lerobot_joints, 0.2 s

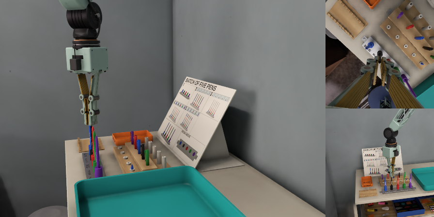R joints 40 40 102 0 38 -168, 631 -498 965, 0 0 -100, -78 -62 0, 7. Torso joints 152. Camera -449 -431 1223, 94 -28 -21, -29 -96 -1
{"j1.pos": 39.7, "j2.pos": 40.4, "j3.pos": 101.5, "j4.pos": 0.2, "j5.pos": 38.2, "j6.pos": -168.1, "grip.pos": 4, "t1.pos": 152.4}

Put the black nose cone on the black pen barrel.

{"j1.pos": 39.7, "j2.pos": 40.6, "j3.pos": 101.7, "j4.pos": 0.2, "j5.pos": 37.7, "j6.pos": -168.1, "grip.pos": 4, "t1.pos": 152.4}
